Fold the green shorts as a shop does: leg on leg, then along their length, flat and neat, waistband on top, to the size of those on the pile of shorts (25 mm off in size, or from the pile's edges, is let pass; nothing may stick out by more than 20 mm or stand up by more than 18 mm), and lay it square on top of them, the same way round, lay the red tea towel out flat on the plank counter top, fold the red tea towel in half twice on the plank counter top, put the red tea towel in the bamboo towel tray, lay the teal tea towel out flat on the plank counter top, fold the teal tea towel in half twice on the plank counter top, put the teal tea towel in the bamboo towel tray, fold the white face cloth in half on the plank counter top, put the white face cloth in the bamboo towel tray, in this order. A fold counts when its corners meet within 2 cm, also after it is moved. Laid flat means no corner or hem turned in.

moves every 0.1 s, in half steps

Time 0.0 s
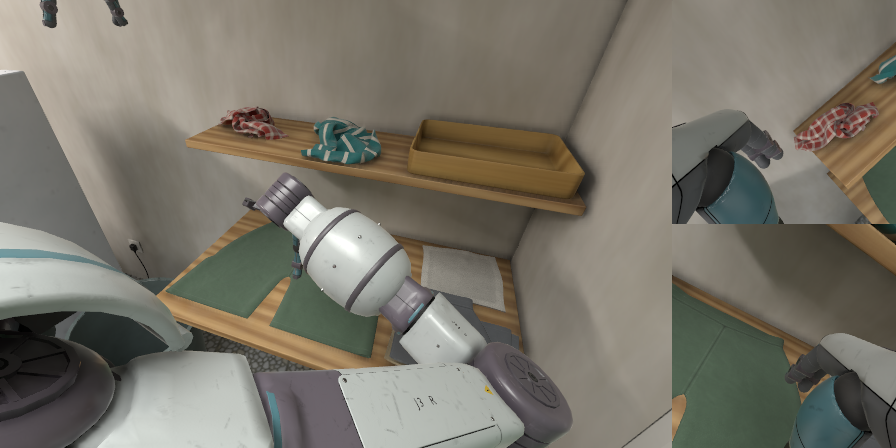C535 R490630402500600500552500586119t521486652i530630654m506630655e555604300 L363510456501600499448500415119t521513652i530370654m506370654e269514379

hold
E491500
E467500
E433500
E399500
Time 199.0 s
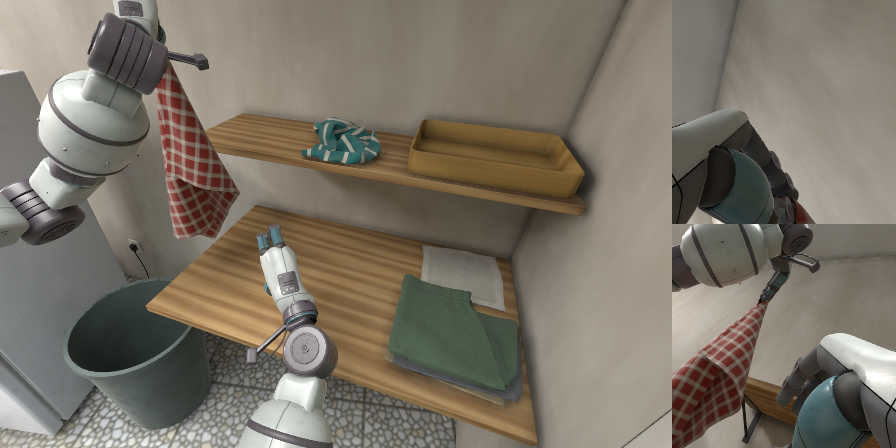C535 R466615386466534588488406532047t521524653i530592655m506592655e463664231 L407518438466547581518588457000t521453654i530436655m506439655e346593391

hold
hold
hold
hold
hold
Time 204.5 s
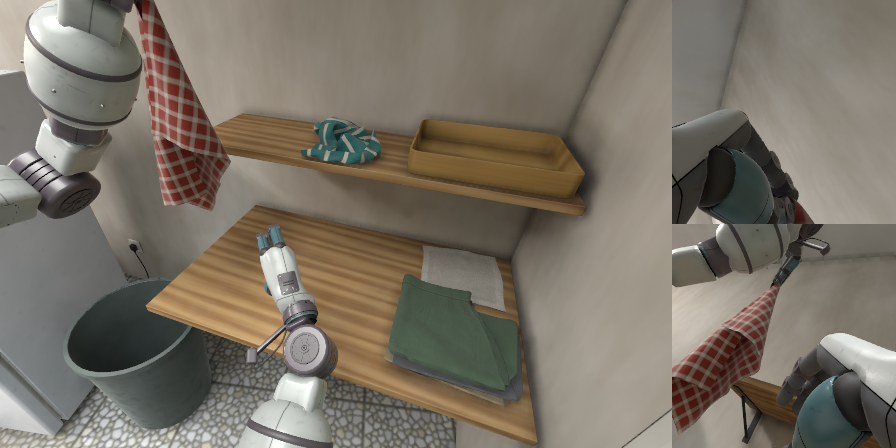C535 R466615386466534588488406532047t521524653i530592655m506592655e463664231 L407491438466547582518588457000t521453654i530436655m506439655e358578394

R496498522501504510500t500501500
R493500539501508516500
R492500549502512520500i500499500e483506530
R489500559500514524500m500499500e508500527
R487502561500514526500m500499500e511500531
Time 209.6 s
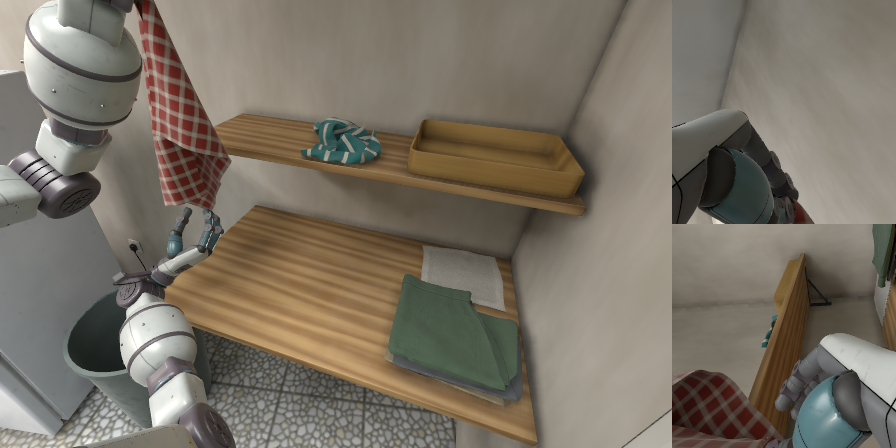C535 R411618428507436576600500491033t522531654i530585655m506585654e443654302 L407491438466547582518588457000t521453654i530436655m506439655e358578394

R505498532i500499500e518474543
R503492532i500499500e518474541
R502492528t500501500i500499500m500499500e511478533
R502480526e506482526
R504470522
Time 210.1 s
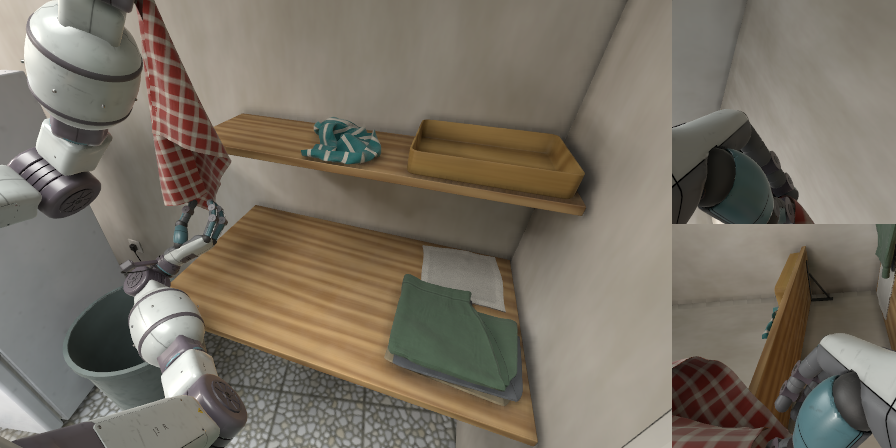C535 R412615436507436576600500491031t522532654i530583654m506583654e446648312 L407491438466547582518588457000t521453654i530436655m506439655e358578394

R501468512
R500468504
R500470500
R500474498
R500478496
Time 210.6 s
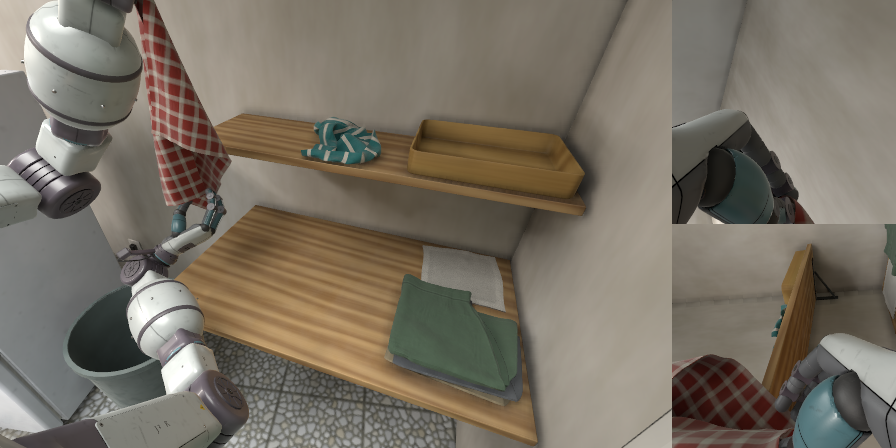C535 R412608437507436576600500491030t522533654i530583654m506583654e447647313 L407491438466547582518588457000t521453654i530436655m506439655e358578394

R500484496
R500492498
R500498500
hold
hold
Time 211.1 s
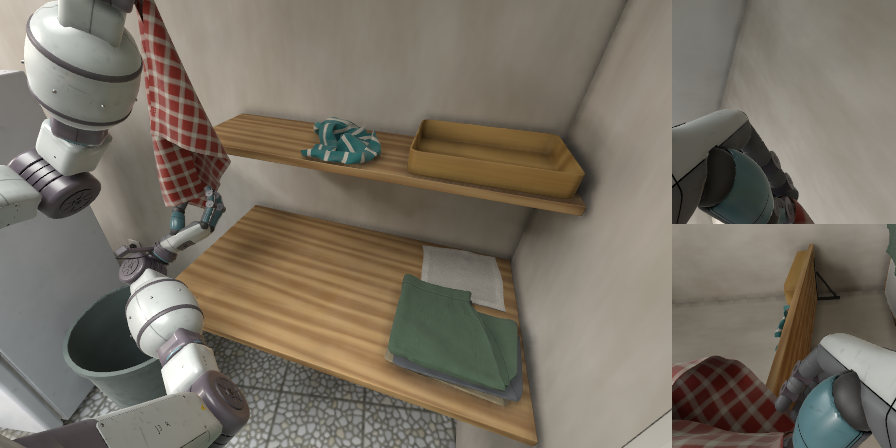C535 R412606437507436576600500491030t522533654i530583654m506583654e447647313 L407492438466547582518588457000t521453654i530436655m506439655e358578394

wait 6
Rt500501499
hold
R498500500t500504499i500498500m500499500
Rt499501500i500499500
hold
Rt500504499i500496499m500498499
Rt500499500i500499500m500501500
Rt500503500i500498500m500499500
Rt500506499i500496499m500498500
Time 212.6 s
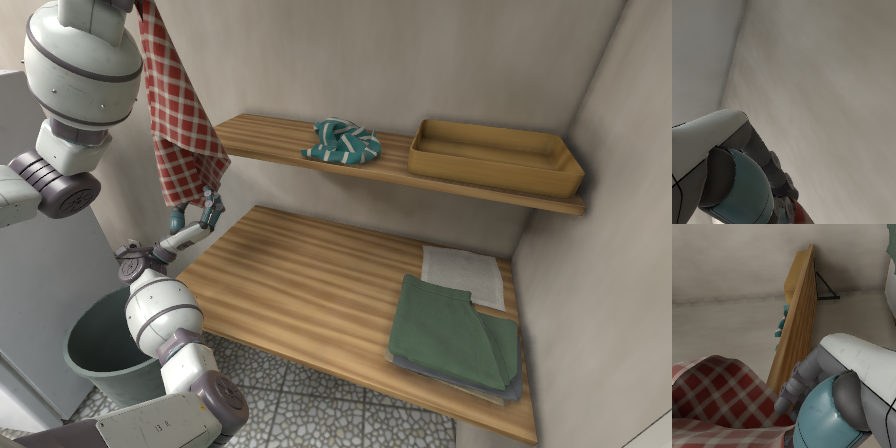C535 R411606437507436576600500491025t521536653i530580654m506582654e447647313 L407491438466547582518588457000t521453654i530436655m506439655e358578394

Rt501510498i500494498m500496499
Rt500497501i500501501m500501501
Rt500498501i500501501m500501501
R498500500t499495502i500503501m500500501
Rt500499500i500499500m500499500
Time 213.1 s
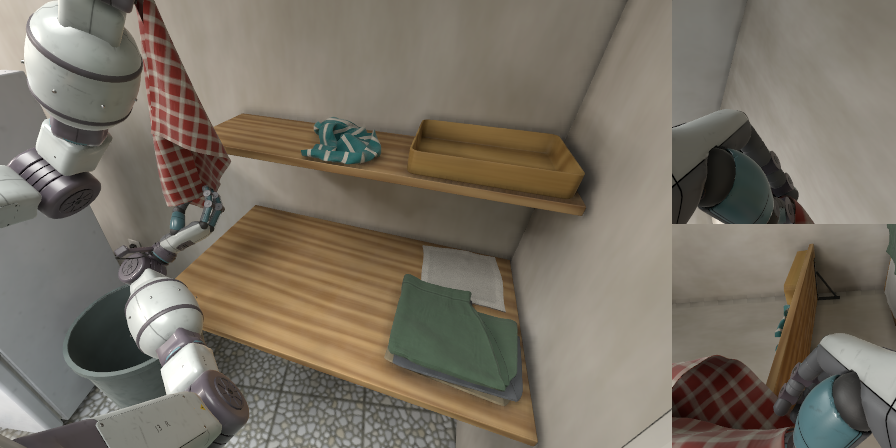C535 R411606437507436576600500491020t522539653i530578654m506581655e447647313 L407491438466547582518588457000t521453654i530436655m506439655e358578394

Rt500505499i500496499m500497499
Rt500502500i500497500m500497500
Ri500501500m500499500
R498498500t500503500i500499500m500499500e507496505
Rt500500501i500499500m500498500e507496505
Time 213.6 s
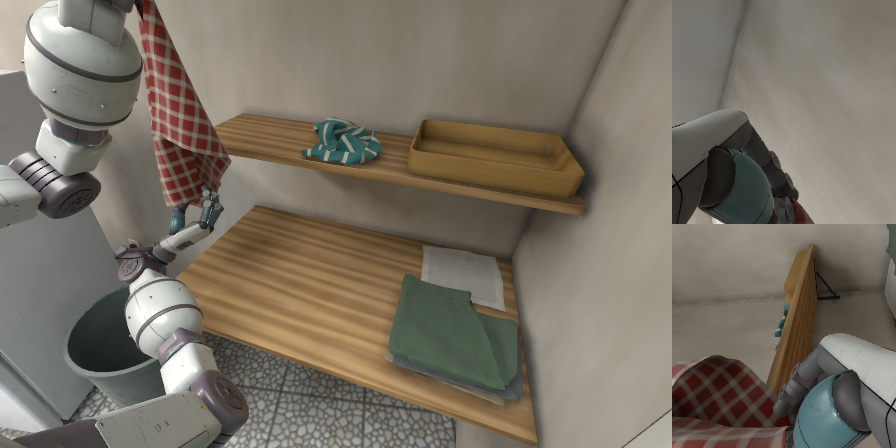C535 R411606437507436576600500491016t522541653i530577654m506578654e447646314 L407492438466547582518588457000t521453654i530436655m506439655e358578394

Rt500502500
Rt500498500i500501500m500499500
Rt500503499i501500500
Rt500498500i500500501
Rt500501500m500498500
Rt500499500i500501500m501500500
Rt500505499i500497499m500498500
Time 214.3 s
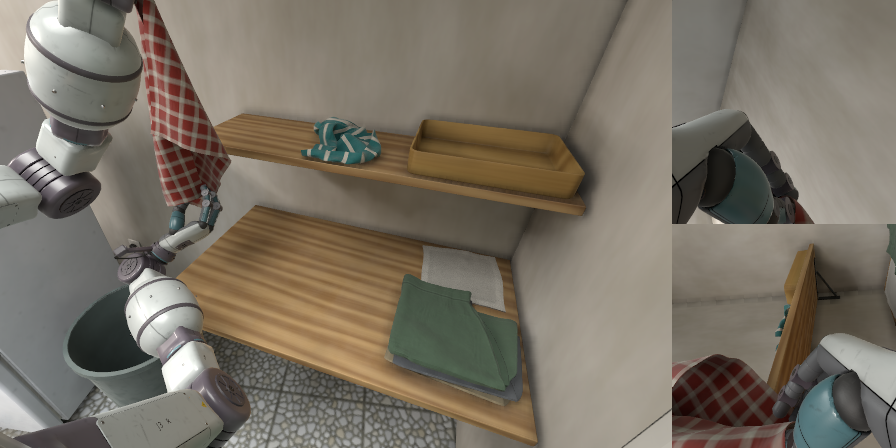C535 R411606437507436576600500491013t522542653i530576655m506575654e447646314 L407491438466547582518588457000t521453654i530436655m506439655e358578394

R498500500t501509498i500494498m500497499
Rt501511497i500493498
Rm500497499
Ri500497499
R498500500
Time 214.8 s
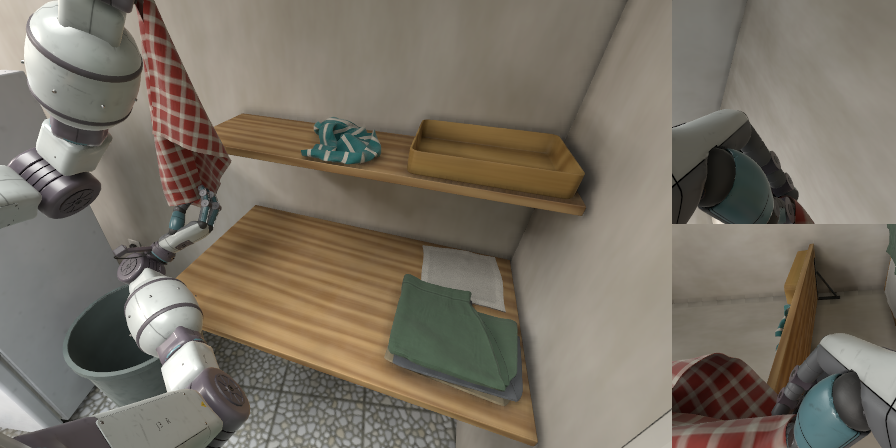C535 R411606437507436576600500491000t522551651i530570653m506572653e447646314 L407491438466547582518588457000t521453654i530436655m506439655e358578394

Rt500504499
Rm500499500
hold
Ri500496499
Rt500504499m500499500
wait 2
Rt500505499m500499500
hold
Ri499495499
Rt500505498m500499499
Ri499494498m500498499
Rt501506498i500494498
Rm500499500
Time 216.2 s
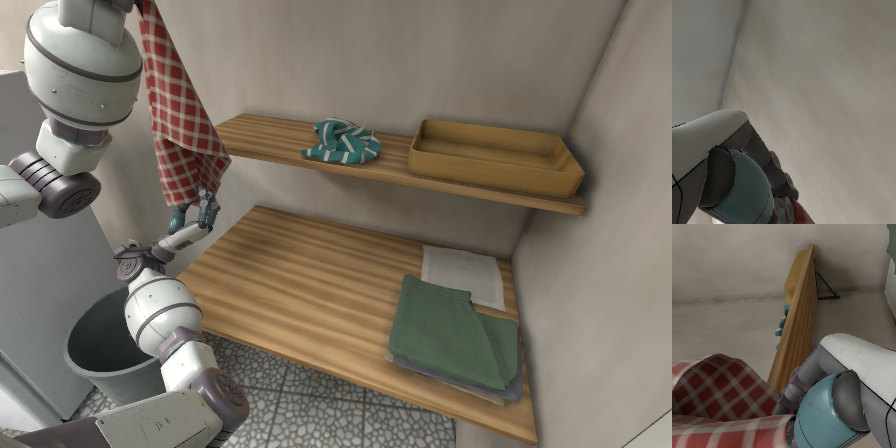C535 R410606437507436576600500491000t522551651i530570654m506568653e447646314 L407491438466547582518588457000t521453654i530436655m506439655e358578394

hold
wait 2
R504500498500500496500 L498504500500504500500
R508498497499498494500 L496510500498510500500
R514498495497498490500 L492516501498516500500
R519498492497496486500 L490520499498520500500e472530496
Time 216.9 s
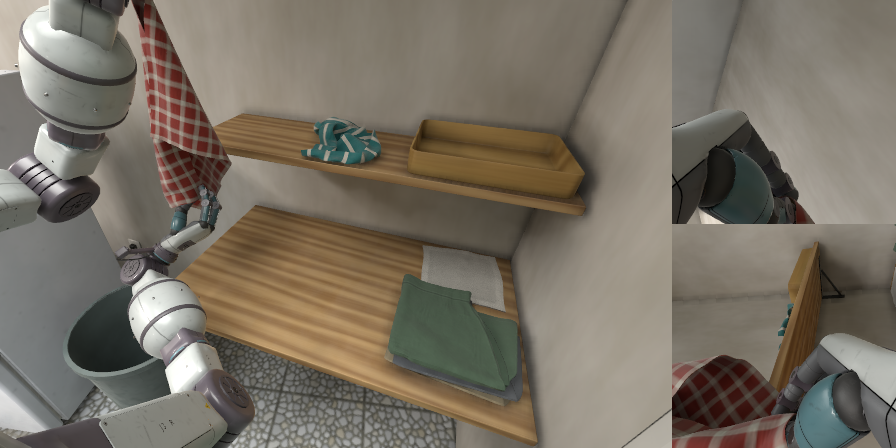C535 R412606436504436577600496492000t522551651i530570654m506568653e450646313 L406493438471548583515588455000t521453654i530436655m506439655e356581394

R523498488497496484500 L488526499498524500500e463538493
R529496487496496482500 L488530499498526500500e463544491
R529494485496496482500 L488532499498528500500e463548487
R531498485496496482500 L488534501498528500500e461550487
R529494485496496480500 L486532499498528498500e459546486
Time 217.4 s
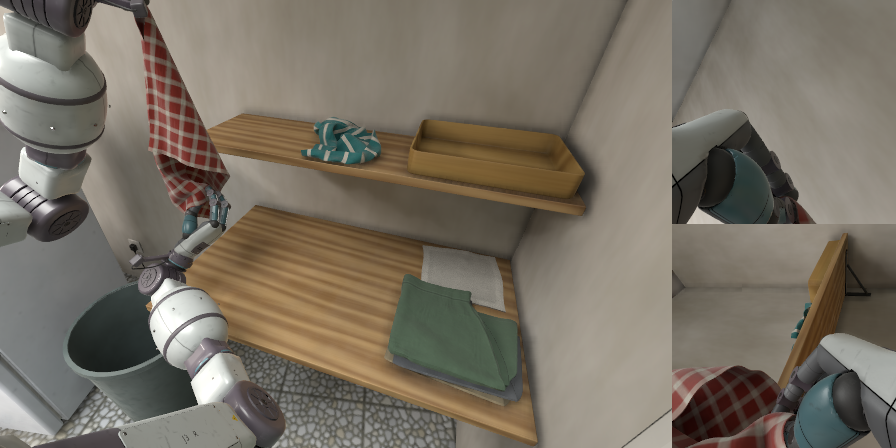C535 R418605433492440579598481496000t522551651i530570654m506568653e465646308 L404501438491549587504587451000t521453654i530436655m506439655e347592391

R531496483496496480500 L486534499496528498500
R533492483496496482500 L486534499498528500500
R532494481496496482500 L486536499498528500500
R532494481496496482500 L486538499498528500500
R534494481496496480500e570480474 L486536499498528500500
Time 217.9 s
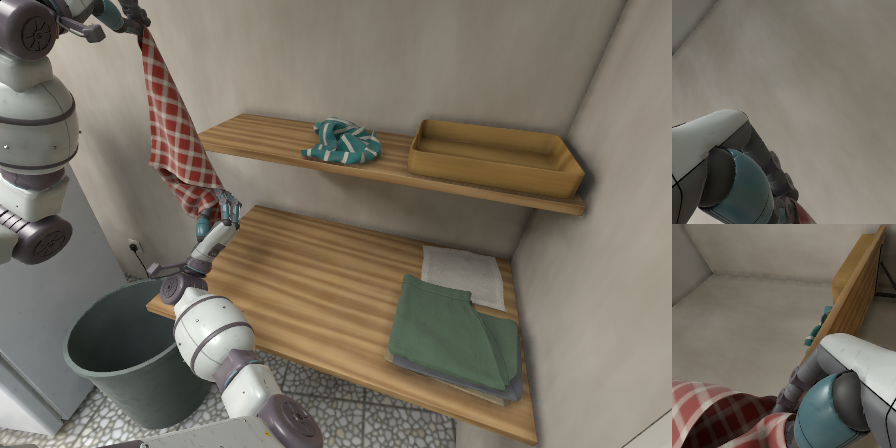C535 R426603428479445581594465500000t522551651i530570654m506568653e481644301 L402511438513551585492586449000t520453654i530437655m506439655e335605386

R534494481494496480500e570476474 L486538499496528500500
R536492481496496482500e568474472 L486538499496528500500
R536492481496494480500 L486540499498530500500
R540492478494494476500 L484542497498530500500
R542492476494494474500 L482544498498528500500
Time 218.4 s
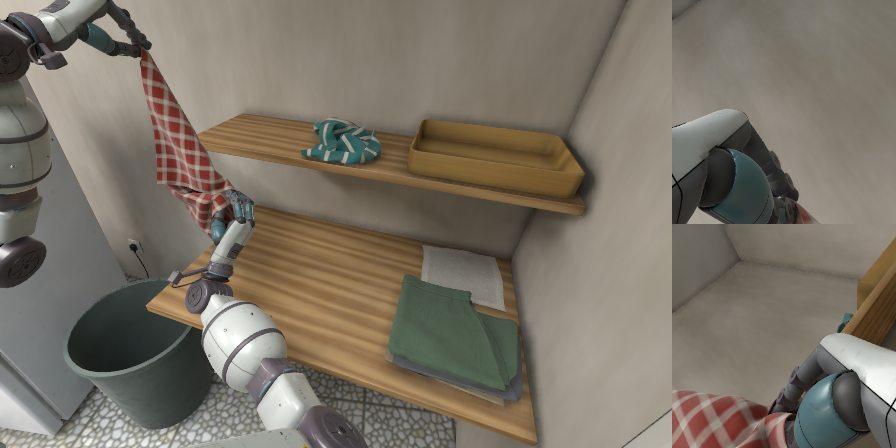C535 R435602423467455583585448506000t522551651i530570654m506568653e500638293 L399521437534553578478585451000t520453654i530437655m506439655e320615378

R544490474494494474500 L482544496498528500500
R544490472494494474500e579452461 L481548494498528502500
R546488472496494474500 L479548494498530502500
R546486472496494474500 L479548494498530502500
R546488470494494474500 L479548492498528500500
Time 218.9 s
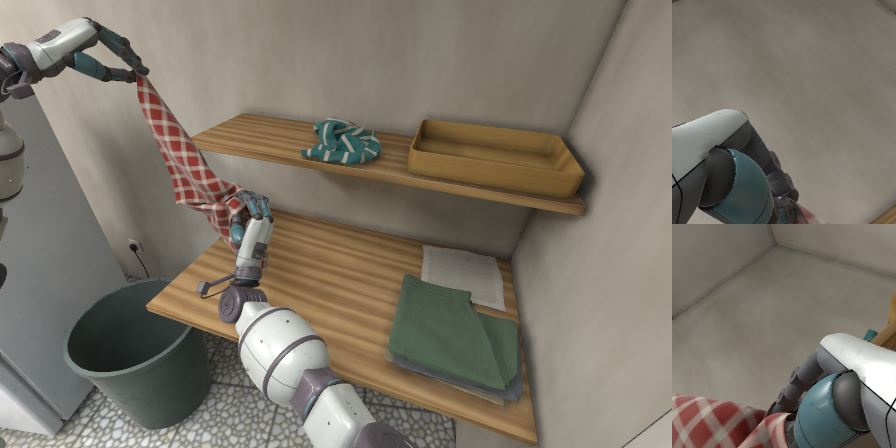C535 R445599416454468583571431513000t522551651i530570654m506568653e519626282 L394533435551555566466584457000t520453654i530437655m506439655e301623368

R548488470494494474500 L481550490498528500500
R547488468494494474500e566434454 L481550490498530502500
R545486468494492474500 L483548491498530502500
R544486470494494474500 L483548491498530502500
R542486470494494476500 L485550489498528502500
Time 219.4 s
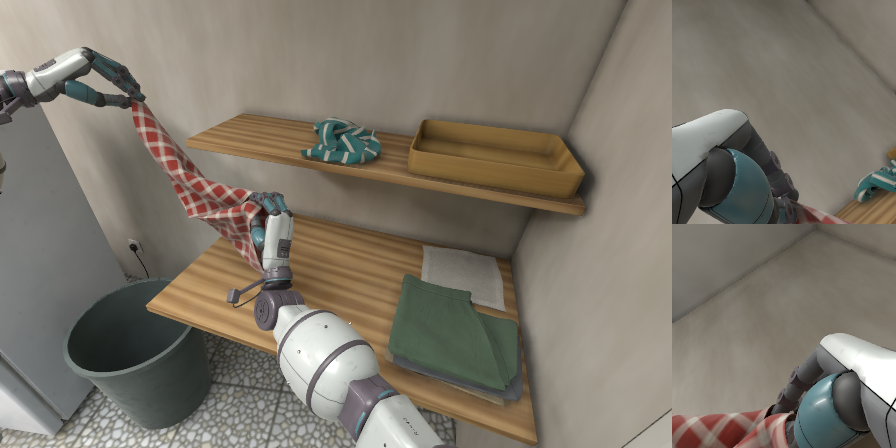C535 R457597408444485582552418521000t522551651i530570654m506568653e536609269 L390546432566556550455583467000t520453654i530437655m506439655e283625356

R540486470494494476500 L487548489498528502500
R538484471494494474500 L489546489496528502500
R536486473494494474500 L491544489496528502500
R532486473494492474500 L493542487498524500500
R532486473494492472500 L493542487500522502500
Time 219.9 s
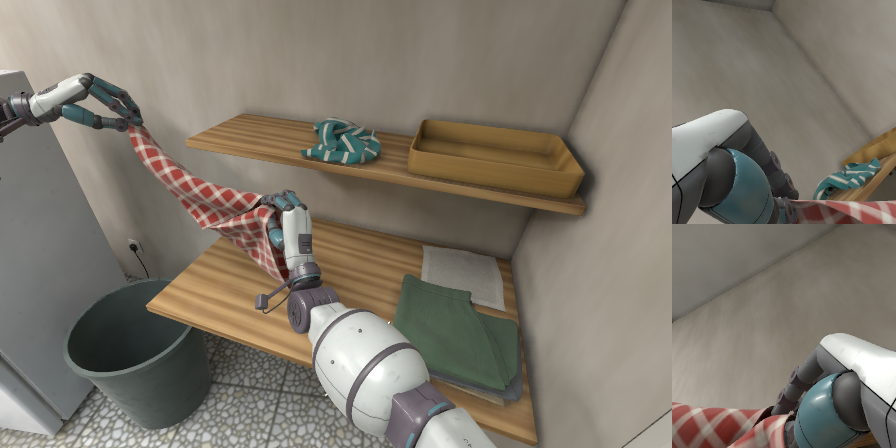C535 R466594401439504579532410529000t522551651i530570654m506568653e546594258 L388558428575557533448582477000t520453654i530437655m506439655e273625348

R530484473494494472500 L493540487500520502500
R530484473494494472500 L493540487498520502500
R526486472494492474500 L495542486498520504500
R526484472494492474500 L495540486498520504500
R524484474494494472500 L495540486498520502500
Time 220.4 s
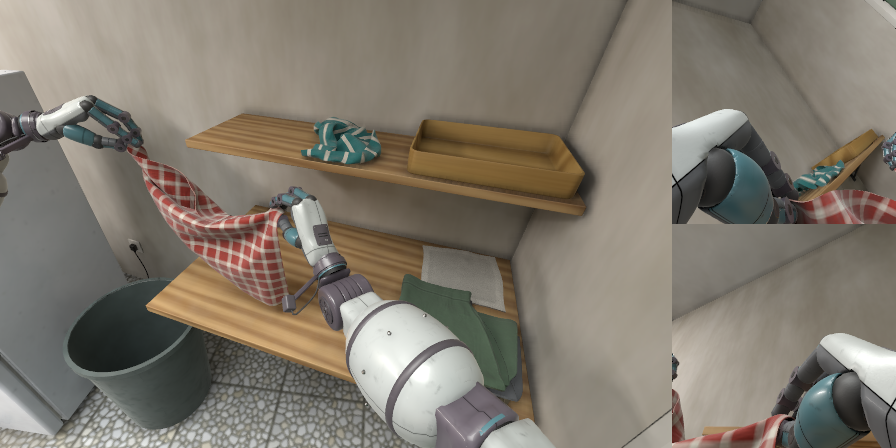C535 R472591393437523574507407535000t522551651i530570654m506568653e551579247 L386568423579559520443581487000t520453654i530437655m506439655e274629344

R524484474494494472500 L493538487498520502500
R522484472492492473500 L493538485498520504500
R520482472492492473500 L493538485498520504500
R520482472494494472500 L495538484500520502500
R518484474494494474500 L495536484500520502500
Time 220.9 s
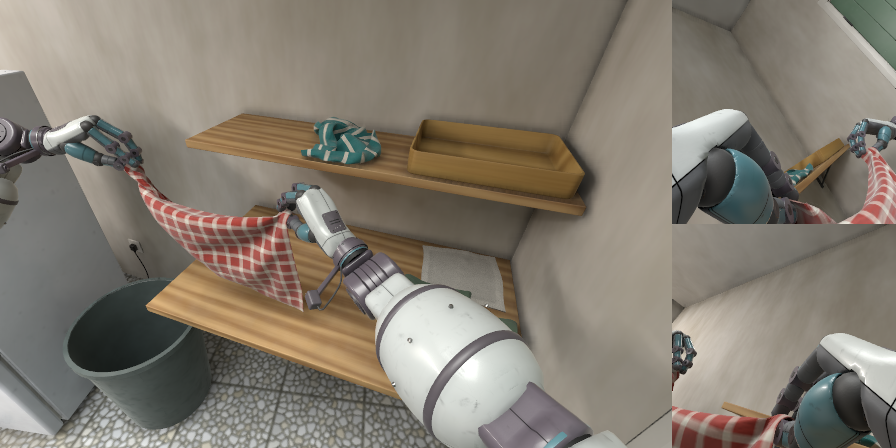C535 R477588387441541570485410540000t522551651i530570654m506568653e554565237 L384577419580560507440580495000t520453654i530438655m506439655e276632342

R516486477494494476500 L495532484498518502500
R512486479494494478500 L495528488498516504500
R509490483495496484500 L495522490498514502500
R507492487497498488500 L495514494500510502500
R503498494497498494500 L498508496
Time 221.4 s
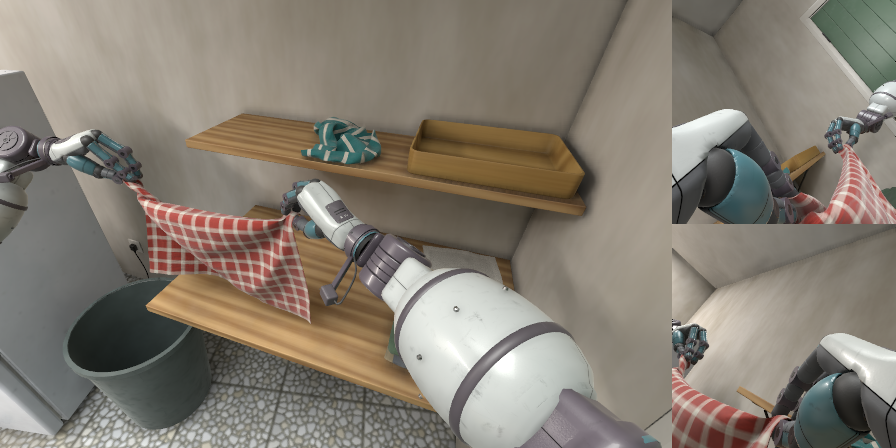C535 R481585381448555565466416543000t522551651i530570654m506568653e554558231 L383585415579561495439579504000t520453654i530438655m506439655e278634342

R502498498
hold
hold
hold
hold
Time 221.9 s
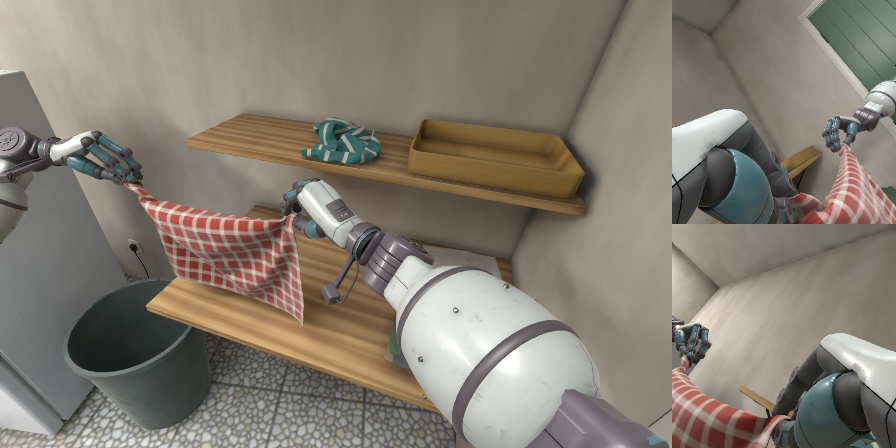C535 R481585380448556565465417544000t522551651i530570654m506568653e554557231 L383585415579561494439579505000t520453654i530438655m506439655e278633342

hold
hold
hold
hold
hold
